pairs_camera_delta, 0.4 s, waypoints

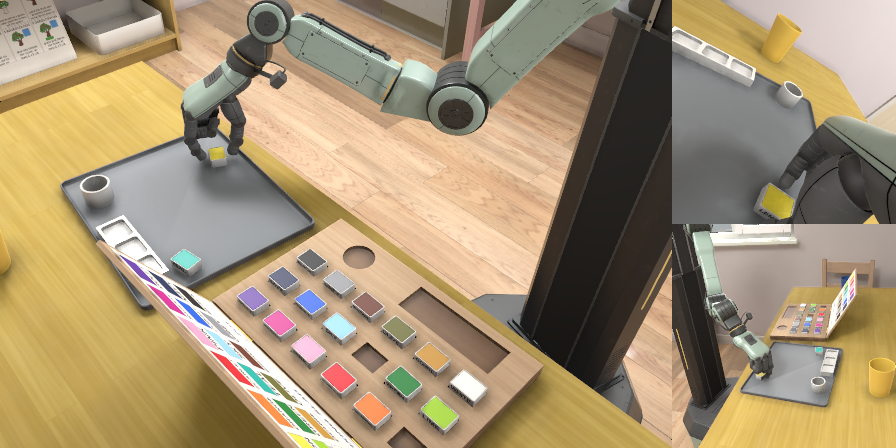R -223 -139 1187, -1 73 68, -96 18 -20, 22, tips 19 27 149, 20 85 150, 8 52 89, -13 49 79. Base. Camera 1607, 0 -73 -68

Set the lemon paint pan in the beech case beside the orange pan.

position x=+0 y=+0 z=+1 grip=-7 thumb thumb_x=+0 thumb_y=+5 thumb_z=+0 index index_x=+0 index_y=-5 index_z=+0 middle middle_x=+0 middle_y=+0 middle_z=+0 ring ring_x=+0 ring_y=+0 ring_z=+0
